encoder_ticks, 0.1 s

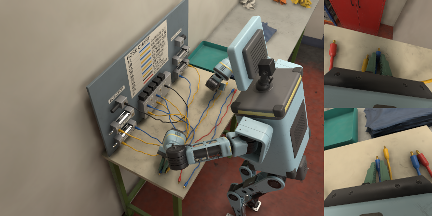R joints 112 39 -126 106 63 -103 -18, 438 -377 15, 1 -76 -65, -100 -2 0, 12. L joints 108 47 -121 107 57 -105 -23, 432 420 15, -1 77 -64, 100 1 0, 12. Torso joints 453. Base. Camera -133 1167 1489, 40 -56 -72, -85 -53 -6
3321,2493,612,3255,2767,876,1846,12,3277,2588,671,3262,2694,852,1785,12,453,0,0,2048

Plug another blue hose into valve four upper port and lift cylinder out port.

3333,2492,609,3261,2774,875,1848,0,3285,2589,674,3267,2699,847,1784,0,452,0,0,2048
